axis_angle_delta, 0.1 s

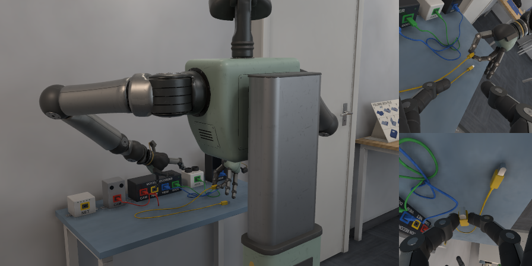R 481 -252 860, 23 54 -81, -97 9 -22, 7, tips 0 -16 144, 23 95 136, 0 9 146, -23 95 136. L 483 -45 962, 13 -86 -50, -74 -42 53, 41, tips 0 30 145, 23 -100 132, 0 -28 147, -23 -101 130. Base. Camera -818 795 1423, 79 -58 -20, -59 -80 -1

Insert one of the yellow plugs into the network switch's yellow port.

right position: 0.1 2.2 1.4; rotation: 0.16 -0.81 0.56 11.6; gripper: 0.0; thumb: 0.0 1.5 -0.6; index: 0.0 -0.5 0.4; middle: 0.0 -2.1 -1.1; ring: 0.0 -0.7 0.5
left position: 0.0 -0.6 -0.1; gripper: 4.1; thumb: 0.0 0.0 0.0; index: 0.0 -0.4 -0.4; middle: 0.0 -0.1 0.0; ring: 0.0 -0.1 -0.1
